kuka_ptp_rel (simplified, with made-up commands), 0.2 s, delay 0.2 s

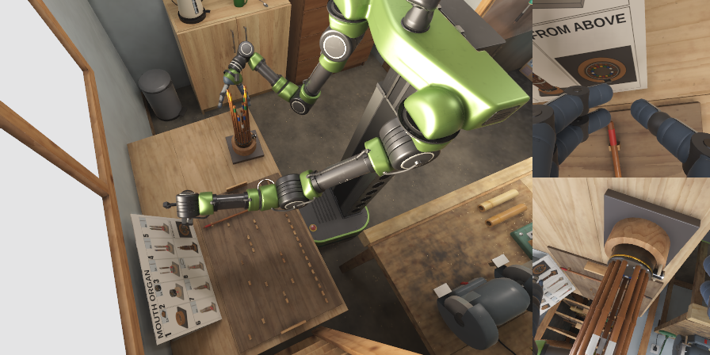R joints 49 10 108 74 -98 153, 464 -378 936, 18 66 -73, -90 -18 -39, 126, tips 0 -75 146, 12 74 147, -12 74 147. L joints -7 46 53 32 -86 86, 774 90 874, 29 10 -95, -12 -98 -14, 15, tips 0 17 146, 12 -15 147, -12 -16 147. Torso joints 568. Base. Camera 559 502 1911, -12 -43 -90, -96 28 0

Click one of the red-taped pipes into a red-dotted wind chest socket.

L: PTP_REL {A1 1.28, A2 0.51, A3 -3.63, A4 2.03, A5 1.19, A6 3.37}
L: GRIP(14.8)
